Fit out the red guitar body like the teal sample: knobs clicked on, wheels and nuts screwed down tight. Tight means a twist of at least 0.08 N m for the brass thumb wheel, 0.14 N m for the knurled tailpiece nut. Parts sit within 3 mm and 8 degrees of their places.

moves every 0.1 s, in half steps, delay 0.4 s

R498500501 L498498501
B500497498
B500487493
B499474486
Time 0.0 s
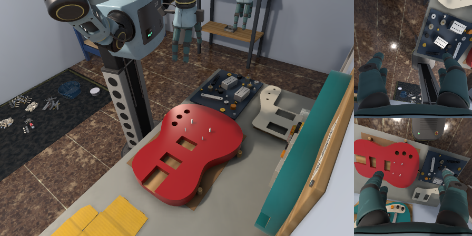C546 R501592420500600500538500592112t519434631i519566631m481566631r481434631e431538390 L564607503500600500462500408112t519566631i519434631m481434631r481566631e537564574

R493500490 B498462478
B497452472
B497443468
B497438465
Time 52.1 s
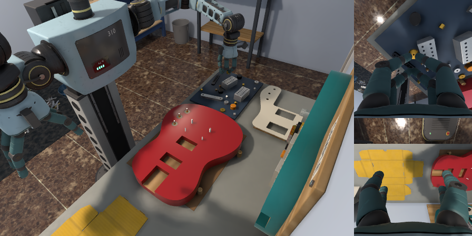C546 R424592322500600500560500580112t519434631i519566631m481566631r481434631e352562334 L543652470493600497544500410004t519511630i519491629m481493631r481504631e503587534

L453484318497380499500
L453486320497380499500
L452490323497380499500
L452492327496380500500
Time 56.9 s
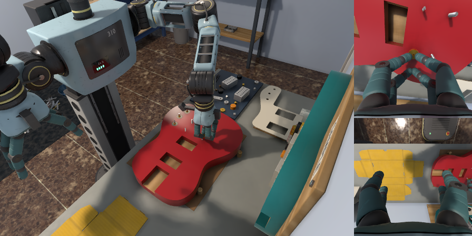C546 R424592322500600500560500580112t519434631i519566631m481566631r481434631e352562334 L515653377508600496543500590004t519511630i519491629m481493631r481504631e517581454

hold
L499506503
L499512503
L499518503
L499518503500504500500
L498512501498522501500
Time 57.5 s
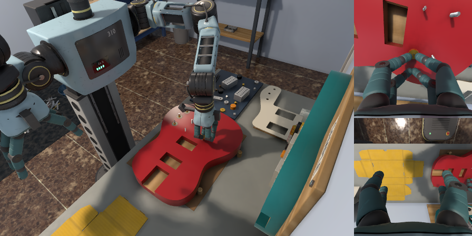C546 R424592322500600500560500580112t519434631i519566631m481566631r481434631e352562334 L515654377508600496543500590004t519511630i519491629m481493631r481504631e517582454

L497506497498546501500
L491506493500582500500
L486506493500612500500
L482506492500632500500
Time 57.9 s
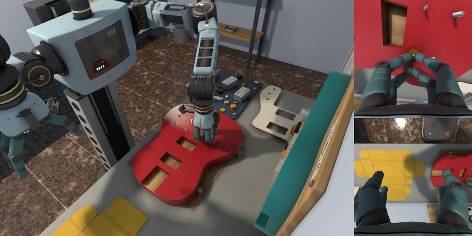C546 R424592322500600500560500580112t519434631i519566631m481566631r481434631e352562334 L515656377508600496544500590004t519511630i519491629m481493631r481504631e517583453

L481506495500642500500
L478504498498646501500
L477504503498646501500
L478504509498646501500
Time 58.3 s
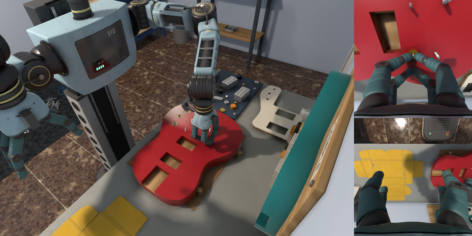C546 R423592322500600500560500580112t519434631i519566631m481566631r481434631e352562334 L514656375506600493578500563004t518511629i519490629m481493631r481504631e517584454

L479504513498646501500
L481504517498646501500
L484504520500646500500
L488504522500646500500e499506498
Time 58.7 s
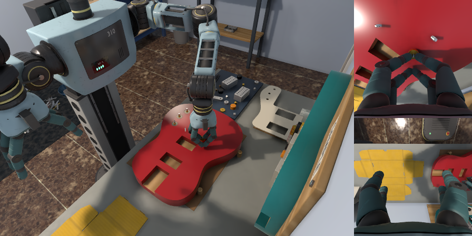C546 R423592322500600500560500580112t519434631i519566631m481566631r481434631e352562334 L510656374499600491599500490004t518511630i519490629m481493631r481504631e518586454

L493504525500646500500e499504498
L497504525500646500500e498502496
L502504525501644502500
L506504526501644502500
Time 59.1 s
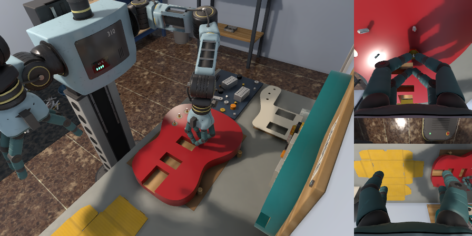C546 R423592322500600500560500580112t519434631i519566631m481566631r481434631e352562334 L507656376493600494562500422004t518511630i519490629m481493631r481504631e518587455

L510504524501646502500
L513504521500646500500
L517504519500646500500
L519504514500646500500
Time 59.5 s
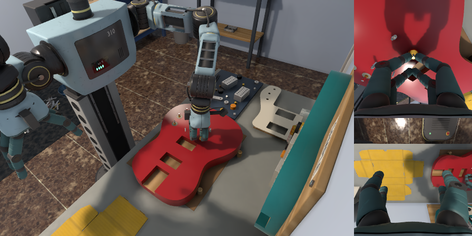C546 R423592322500600500560500580112t519434631i519566631m481566631r481434631e352562334 L506656380492600501488500401004t518511630i519490629m481493631r481504631e518587454

L520504511500642500500
L518504508502624499500
L517504504502598499500
L510504502502564499500
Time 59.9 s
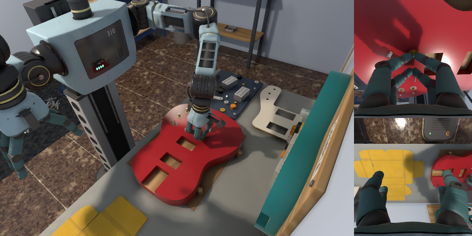C546 R423592322500600500560500580112t519434631i519566631m481566631r481434631e352562334 L508656383495600506421500439004t518511630i519490629m481493631r481504631e518588454

hold
L503504503
hold
hold
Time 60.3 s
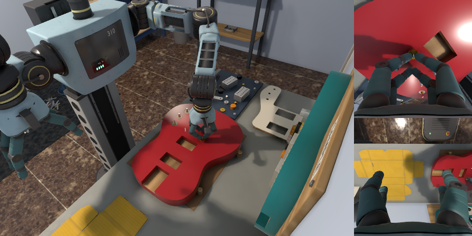C546 R423592322500600500560500580112t519434631i519566631m481566631r481434631e352562334 L511656384500600508400500499004t519511630i519491629m481493631r481504631e518588454

hold
L501502502t500494498i500510496m500513494r500486493
L499498503t500498500i500504499m500505497r500496497
L499496503500500500500t500503501i500497501m500495500r500507500
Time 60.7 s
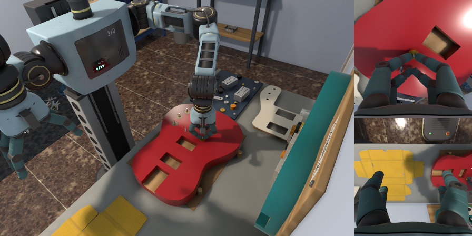C546 R423592322500600500560500580112t519434631i519566631m481566631r481434631e352562334 L511656384501600508400500509004t519511630i519491629m481493631r481504631e518588454

L497494503500496500500t500504501i500494501m500492500r500511500
L495494504500476500500t500505501i500493501
L491496504500450500500i500495501
L486498502500412500500
L482500499500382500500i500500501e499498498
L482500492500360500500
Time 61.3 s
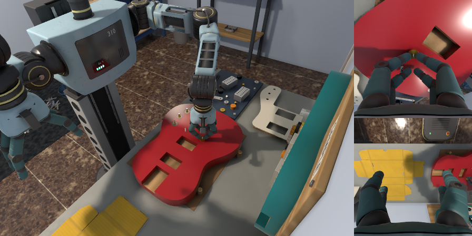C546 R424592322500600500560500580112t519434631i519566631m481566631r481434631e352562334 L511656384501600509400500508010t519514630i519487630m481488631r481511631e518587454

L483498490500350500500
L485498485500346500500
L487498484500346500500
L492500482500346500500
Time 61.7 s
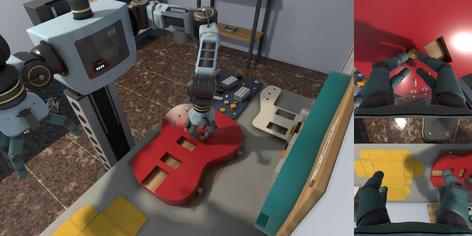C546 R424592322500600500560500580112t519434631i519566631m481566631r481434631e352562334 L509656383496600508412500452016t519516631i519484631m481485631r481515631e518587454

L497500482500346500500
L503500481500346500500
L506498482500346500500
L510498483500346500500e501490497
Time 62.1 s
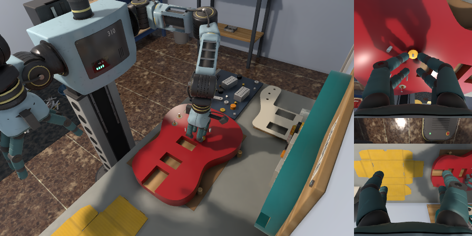C546 R424592322500600500560500580112t519434631i519566631m481566631r481434631e352562334 L507656380492600502477500403015t519516631i519485632m481485631r481515631e518587454

L514498486500346500500e498486494
L517500489500346500500
L518498492500346500500
L521500498500346500500
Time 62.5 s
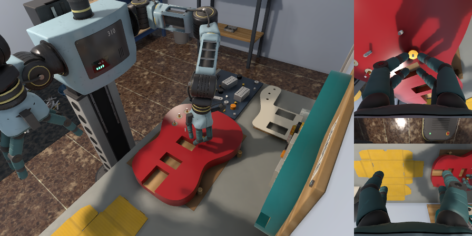C546 R424592322500600500560500580112t519434631i519566631m481566631r481434631e352562334 L507656377492600496549500413015t519516631i519485632m481485631r481515631e518587454

L520498502499350498500
L518498506499370498500
L514498507499396498500
L509500507498434501500
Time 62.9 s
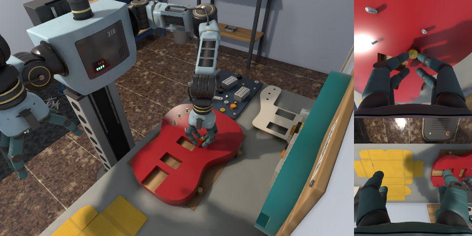C546 R424592322500600500560500580112t519434631i519566631m481566631r481434631e352562334 L510656375499600492599500489015t519516631i519485632m481485631r481515631e518585454

hold
hold
L499498503500496500500
L499498503
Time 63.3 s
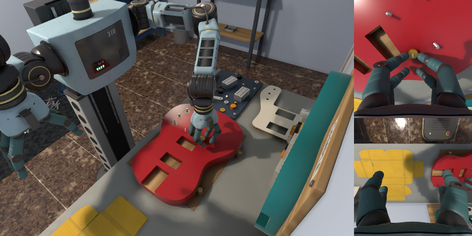C546 R424592322500600500560500580112t519434631i519566631m481566631r481434631e352562334 L513656375504600492589500546015t519516631i519485632m481485631r481515631e517584454

hold
hold
L499502503t500496500i500506499m500504500r500495500
L499504503
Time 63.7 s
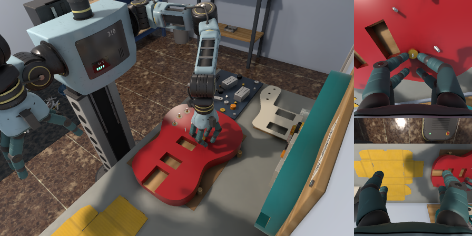C546 R424592322500600500560500580112t519434631i519566631m481566631r481434631e352562334 L513656375505600492584500555015t519516631i519485632m481485631r481515631e517583454

L499506503t500496500i500506499m500504500r500495500
L499506503500504500500t500496500i500505500m500504500r500495500
L498506501500524500500t500495500m500504500r500495500
L494506500500550500500i500505500m500504500r500495500
L489508500500588500500t500499500i500506499m500504500r500496500
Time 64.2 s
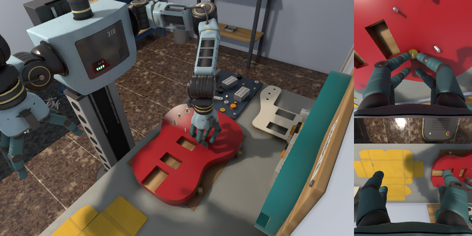C546 R424592322500600500560500580112t519434631i519566631m481566631r481434631e352562334 L513656375505600493584500555009t519513631i519488631m481487631r481512631e517584454

L483508501500620500500i500506499m500504500
L479508502500642500500t500493497i500509496m500507497r500492496
L479508507497652499500t500487495i500518491m500516492r500483491
L480508510498654501500t500482491i500525485m500522486r500477485
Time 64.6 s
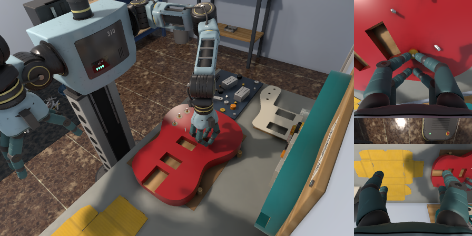C546 R423592322500600500560500580112t519434631i519566631m481566631r481434631e352562334 L513656375503600492591500542004t519511632i519490632m481492631r481506631e517584454

L482508514498656501500i500525486m500521487r500478486
L484508520500656500500
L488508522498656501500
L493508525498656501500e501504502
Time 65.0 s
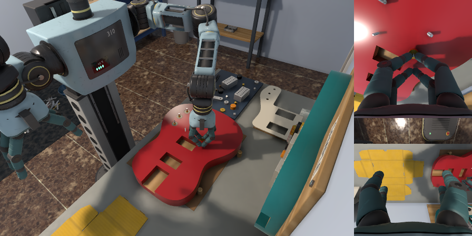C546 R423592322500600500560500580112t519434631i519566631m481566631r481434631e352562334 L510656375498600492598500479004t519511631i519491632m481494631r481505631e517586454

L497508525498656501500
L502508525500656500500
L506508524500656500500
L512508523501656502500
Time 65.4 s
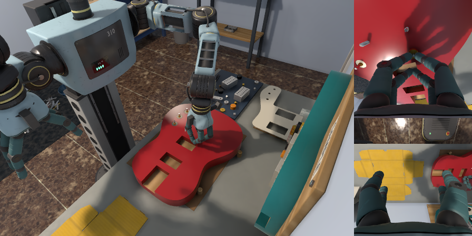C546 R423592322500600500560500580112t519434631i519566631m481566631r481434631e352562334 L507656377493600496549500413004t519510631i519491631m481494630r481504630e518587454

L515508520501656502500
L518508516501656502500
L521508513501652502500
L519508509501632502500
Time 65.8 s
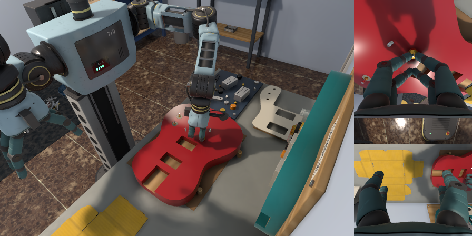C546 R423592322500600500560500580112t519434631i519566631m481566631r481434631e352562334 L507656381493600504458500409004t519510631i519491631m481494630r481504630e518587454

L516508506501604502500
L510508504501566502500
L504508505500536500500
L502508504
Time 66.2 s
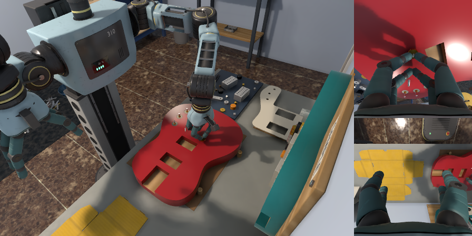C546 R423592322500600500560500580112t519434631i519566631m481566631r481434631e352562334 L509656383497600508408500461004t519510631i519491631m481494630r481504630e518587454

hold
L499508503503502501500
hold
hold
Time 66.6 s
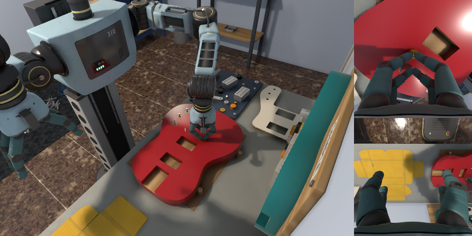C546 R423592322500600500560500580112t519434631i519566631m481566631r481434631e352562334 L511656384501600508400500507004t519510631i519491631m481494630r481504630e518587454

hold
L500504504t500485493i500522488m500518490r500481489
L500502504t500493496i500512494m500508495r500493495
L500500504t500502499i500499498m500495499r500506499
